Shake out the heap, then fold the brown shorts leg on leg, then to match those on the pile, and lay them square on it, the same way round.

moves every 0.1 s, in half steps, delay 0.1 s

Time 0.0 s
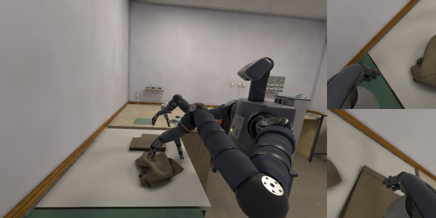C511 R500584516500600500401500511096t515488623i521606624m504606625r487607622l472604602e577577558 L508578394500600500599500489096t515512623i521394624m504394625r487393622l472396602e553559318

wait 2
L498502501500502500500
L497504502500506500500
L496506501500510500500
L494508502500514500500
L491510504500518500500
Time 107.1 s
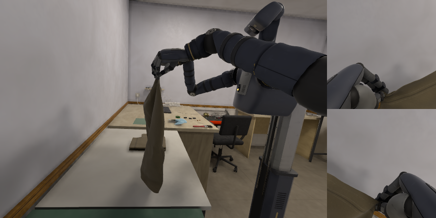C511 R491498480459590487410457491000t513544624i521553626m503550625r488547622l473549610e558519542 L495497400463582543590543497000t511449620i521445626m504443627r487453622l472451609e565499310

hold
hold
hold
hold
hold
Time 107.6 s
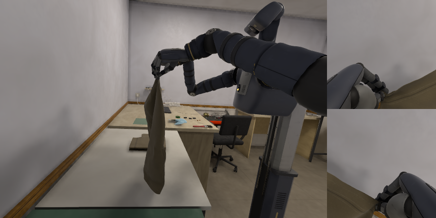C511 R491498480459590487410457491000t513544624i521553626m503550625r488547622l473549610e558519542 L495497400463582543590543497000t511449620i521445626m504443627r487453622l472451609e565499310

hold
hold
hold
hold
hold
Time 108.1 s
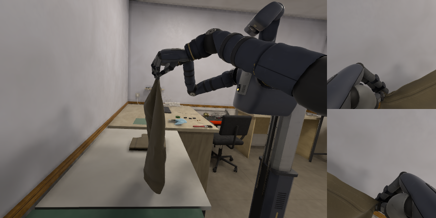C511 R491498480459590487410457491000t513544624i521553626m503550625r488547622l473549610e558519542 L495497400463582543590543497000t511449620i521445626m504443627r487453622l472451609e565499310

hold
hold
hold
hold
hold
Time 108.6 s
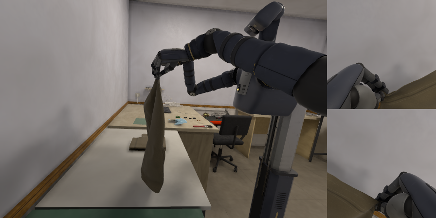C511 R491498480459590487410457491000t513544624i521553626m503550625r488547622l473549610e558519542 L495497400463582543590543497000t511449620i521445626m504443627r487453622l472451609e565499310

hold
hold
hold
hold
hold
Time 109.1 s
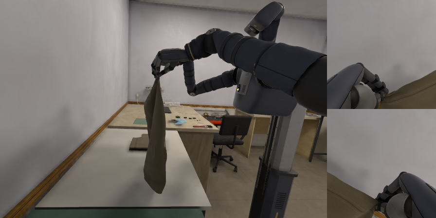C511 R491498480459590487410457491000t513544624i521553626m503550625r488547622l473549610e558519542 L495497400463582543590543497000t511449620i521445626m504443627r487453622l472451609e565499310

hold
hold
hold
hold
hold
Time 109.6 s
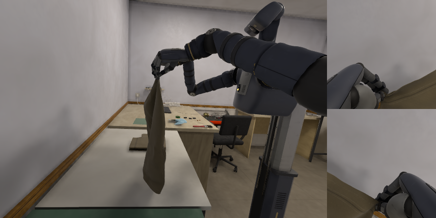C511 R491498480459590487410457491000t513544624i521553626m503550625r488547622l473549610e558519542 L495497400463582543590543497000t511449620i521445626m504443627r487453622l472451609e565499310

hold
hold
hold
hold
hold
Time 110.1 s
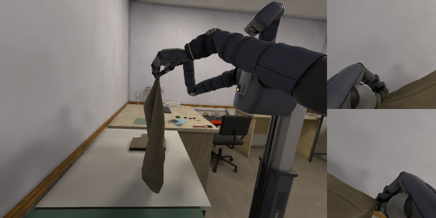C511 R491498480459590487410457491000t513544624i521553626m503550625r488547622l473549610e558519542 L495497400463582543590543497000t511449620i521445626m504443627r487453622l472451609e565499310

hold
hold
hold
hold
hold
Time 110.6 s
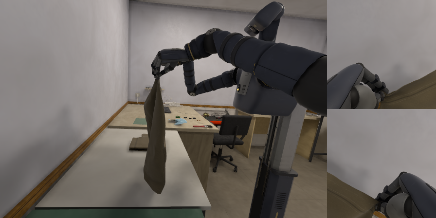C511 R491498480459590487410457491000t513544624i521553626m503550625r488547622l473549610e558519542 L495497400463582543590543497000t511449620i521445626m504443627r487453622l472451609e565499310

hold
hold
hold
hold
hold
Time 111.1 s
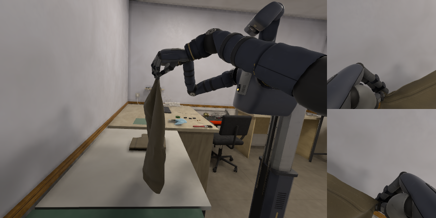C511 R491498480459590487410457491000t513544624i521553626m503550625r488547622l473549610e558519542 L495497400463582543590543497000t511449620i521445626m504443627r487453622l472451609e565499310

hold
hold
hold
hold
hold
hold
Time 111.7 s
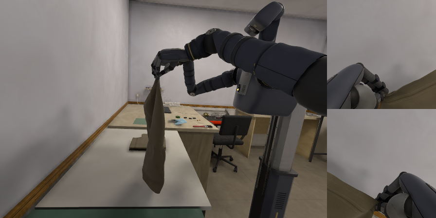C511 R491498480459590487410457491000t513544624i521553626m503550625r488547622l473549610e558519542 L495497400463582543590543497000t511449620i521445626m504443627r487453622l472451609e565499310

hold
hold
hold
hold
hold
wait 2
